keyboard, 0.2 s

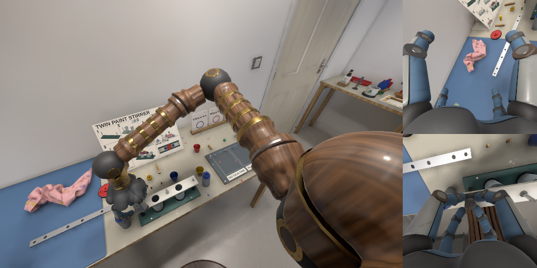R -267 656 268, 0 100 0, 89 0 -45, 31, tips 0 -28 180, 28 0 179, 2 23 179, -29 0 179. L -717 461 118, 15 54 83, 99 -12 -10, 195, tips 0 110 179, 110 0 179, 0 -110 179, -110 0 179. Base. Camera 771, 0 68 73, 100 0 0

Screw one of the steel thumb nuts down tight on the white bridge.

R> e21 x19 thumb 0 9 -3 index -11 0 -5 middle 0 -9 -6 ring 11 0 -5
